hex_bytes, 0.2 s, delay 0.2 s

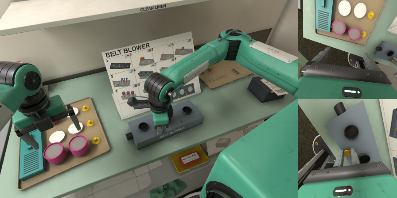R 17 546 392, 0 100 0, -10 0 100, 23. L -287 423 289, 0 100 0, 85 0 52, 110. Base. Camera 610, -3 70 71, 100 4 0

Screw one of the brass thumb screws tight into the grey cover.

7FF8058027FC7FAD46FFF800800800800800800000800800800
